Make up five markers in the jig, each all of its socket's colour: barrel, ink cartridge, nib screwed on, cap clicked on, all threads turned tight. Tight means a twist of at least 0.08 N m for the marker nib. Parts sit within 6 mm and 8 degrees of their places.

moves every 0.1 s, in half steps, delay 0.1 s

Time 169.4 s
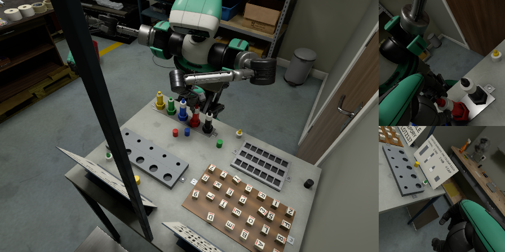C548 R399642448501600500501500400017t515524624i515569625m506543574r490540566l478539560e396633546 L513668427500600500436500423024t516472624i524433625m506434625r490457556l478458551e574618429

L501500502500462500500t500502500i500497500m500498500e518496504
L503500501500434500500t500506500i500494500m500494500r500501501l500501501
L502498499500410500500i500496500r500501502l500500503e555500510
L502498499501398502500i500498500r500502506l500501504
L500498500501392502500r500501504l501502506
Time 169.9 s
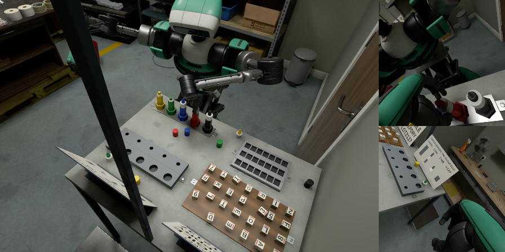C548 R399643447501600500501500400017t515524624i515569625m506543574r490540566l478539560e396633546 L514668427501600500493500400035t516478624i524427625m506428625r490459559l478458554e585619431

L501498502500390500500r501502504
L501498502500392500500r500502503l501500502
L501498502499392503500t499500500r500501503l500500502e591534535
L500498500499390503500
L500498500499390503500
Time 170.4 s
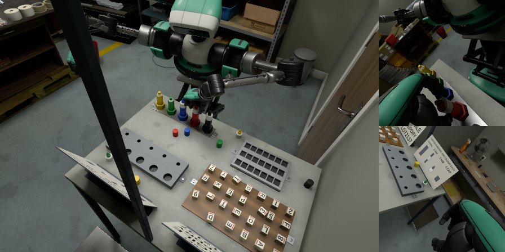C548 R399642448501600500501500400017t515524624i515569625m506543574r490540566l478539560e396633546 L514668427501600500580499441036t515478624i524427625m506428625r490461564l478460559e608625439

L501498502501392502500r500499501l501501501
L501498502500394500500r500499501
L499498503500396500500r500499501
L499498503498398501500e515510512
L500498500498398501500e499504496
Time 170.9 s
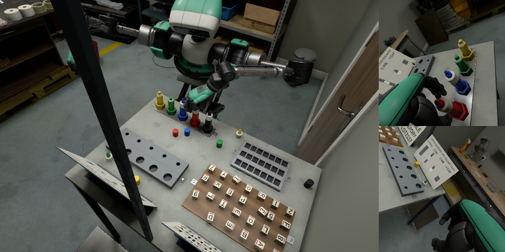C548 R399642448501600500501499400017t515524624i515569625m506543574r490540566l478539560e396633546 L514667427501600501592499540036t515478624i524427625m506428625r490460566l479461560e619630447

L499500498500398500500e476486481
L498500501500394500500
L498498501500392500500e434446464
L500498500500390500500
L500500500499390498500
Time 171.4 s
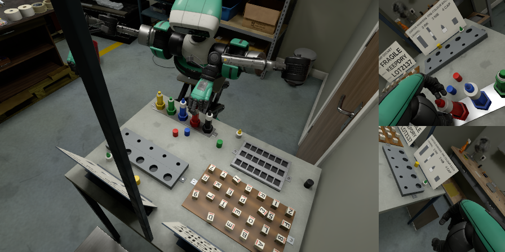C548 R399642448501600500501500400017t515524624i515569625m506543574r490540566l478539560e396633546 L514667427499600501528499596036t515478624i524427625m506428625r490460566l479461560e607620440

L500500500499390498500e387430477
L500500500501390497500e388432491
L500498500501390497500
L501498502501390497500e403460501
L501500502501398497500e420458514
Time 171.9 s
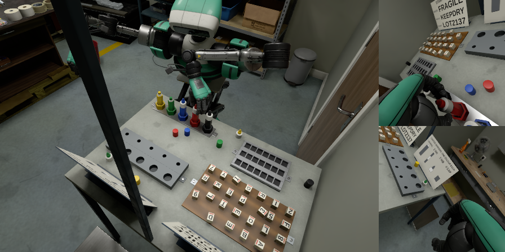C548 R399643447501600500501500400017t515524624i515569625m506543574r490540566l478539560e396633546 L513668427499600500428499569036t515478624i524427625m506428625r490460566l479461560e580606437

L500500500501410497500e437464519
L500498500499440498500
hold
Le497494503
hold
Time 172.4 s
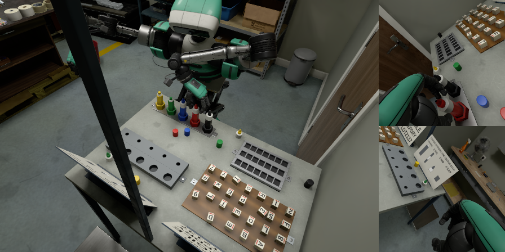C548 R399642447501600500501500400017t515524624i515569625m506543574r490540566l478539560e396633546 L513667427500600500408500540036t515478624i524427625m506428625r490460566l479461560e571601440

L501498502500500500500
hold
Lt500499500m500501500
L500500500501502502500t500495500i500506500m500505500
L500500500501504502500i500510500
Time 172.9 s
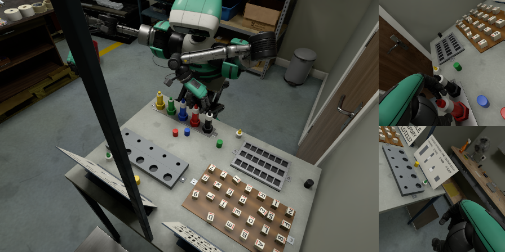C548 R399643447501600500501500400017t515524624i515569625m506543574r490540566l478539560e396633546 L513667427500600500408500540033t515477624i524429625m506429625r490460566l479461560e572600440

L500498500500506500500t500496500i500505500m500505500
L500498500500506500500t500496500i500504500m500505500
L500500500500506500500t500499500i499501500m500501500
L500500500500508500500t501492498i499505499m500503498r500500499l500500498
L501500502500528500500t502484495i499508497m500506497r500500497
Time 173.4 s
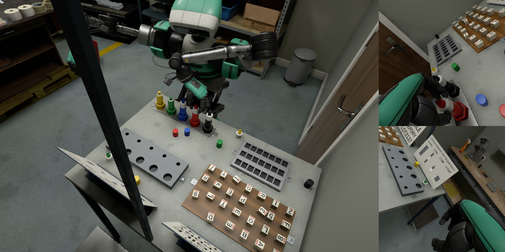C548 R399642448501600500501500400017t515524624i515569625m506543574r490540566l478539560e396633546 L513667427500600500411500546024t515473624i524435626m506434625r490460565l479461559e572600440

L500500500500558500500t502481494i499510497m500508497l501500497
L502500499500584500500i498511497m500509497r500500497e556510503
L502500499500600500500i498511497r500500497l501499497
L501500502500606500500r500500497
L501500502500608500500t501482495m499508497r500500497l500500498e602562495
